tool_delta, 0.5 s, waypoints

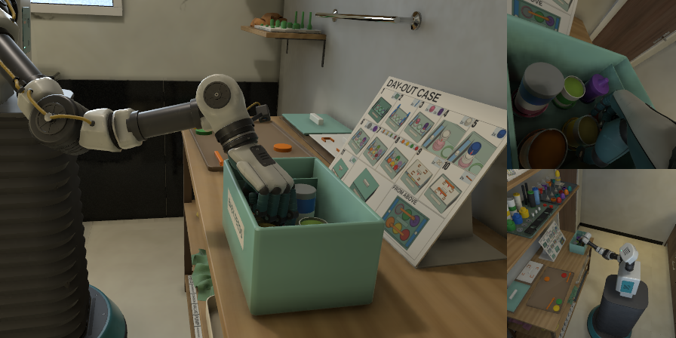R 36 339 661, -5 100 -7, 81 0 -59, 38, tips 15 11 124, 15 83 126, 6 43 74, -10 40 65, -22 39 59. Base. Camera 1186, 2 34 94, 100 -4 0

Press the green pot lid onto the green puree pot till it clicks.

R500487398500501494500t500500500i500500500m500501499r500500501l501500500 B500500500
